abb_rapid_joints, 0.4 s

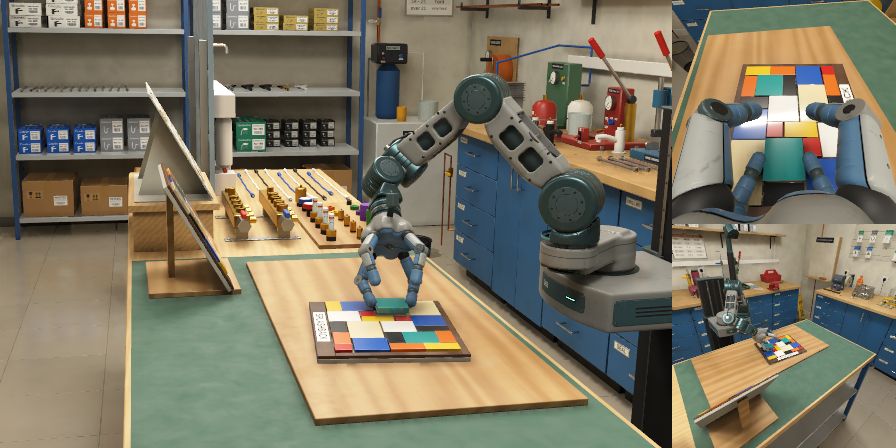R joints -37 75 37 104 -66 44 64, 557 123 79, 13 74 -66, 61 -58 -53, 84, tips 0 -51 157, 51 0 157, 0 52 157, -52 0 157. Torso joints 579. Base. Camera 1061 1698 563, -24 -95 -22, -97 24 1
MoveAbsJ [-37.4,75.2,37.1,104.0,-66.0,43.6,63.7], vmax, fine, tool0;
g_MoveTo 83.9;
Set_thumb [0.0,-51.3,157.5];
Set_index [51.2,0.0,157.3];
Set_middle [0.0,51.6,157.2];
Set_ring [-51.6,0.0,157.3];
Set_torso [578.7];
Set_base [0.0,0.0,0.0];

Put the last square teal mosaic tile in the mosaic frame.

MoveAbsJ [-37.5,75.2,37.7,103.9,-65.5,43.3,62.9], vmax, fine, tool0;
g_MoveTo 81.7;
Set_thumb [0.0,-57.3,157.5];
Set_index [57.2,0.0,157.3];
Set_middle [0.0,48.5,157.4];
Set_ring [-48.6,0.0,157.1];
